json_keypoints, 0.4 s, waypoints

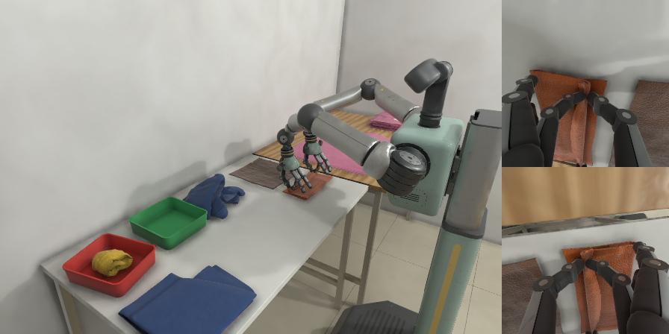R 561 -256 33, -16 0 -99, -99 3 16, 0, tips 0 -11 144, 23 78 145, 0 7 146, -23 86 142. L 567 -30 33, -17 1 -99, 98 -4 -17, 1, tips 0 11 145, 23 -77 145, 0 -8 147, -23 -87 141. Base. Camera -90 1233 764, 52 -75 -41, -82 -57 0
{"right": {"points": [580.8, -256.0, 151.4, 571.0, -256.2, 31.4, 551.1, -255.6, 34.7], "thumb": [0.0, -10.6, 144.2], "index": [23.0, 77.9, 145.3], "middle": [0.0, 7.2, 146.4], "ring": [-23.0, 86.2, 141.9]}, "left": {"points": [587.3, -30.9, 151.2, 577.2, -30.6, 31.1, 556.8, -29.7, 34.6], "thumb": [0.0, 10.8, 145.0], "index": [23.0, -77.4, 145.1], "middle": [0.0, -7.6, 147.1], "ring": [-23.0, -87.5, 141.1]}, "base": [0.0, 0.0, 0.000]}

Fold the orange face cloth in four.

{"right": {"points": [585.5, -256.4, 146.3, 575.7, -256.6, 26.3, 556.0, -256.0, 29.6], "thumb": [0.0, 13.5, 130.8], "index": [23.0, 77.8, 145.4], "middle": [0.0, -28.8, 121.9], "ring": [-23.0, 88.6, 140.1]}, "left": {"points": [592.9, -30.7, 145.9, 582.4, -30.3, 25.9, 562.7, -29.6, 29.3], "thumb": [0.0, -14.3, 131.0], "index": [23.0, -78.1, 145.1], "middle": [0.0, 29.9, 121.6], "ring": [-23.0, -88.8, 140.5]}, "base": [0.0, 0.1, 0.000]}
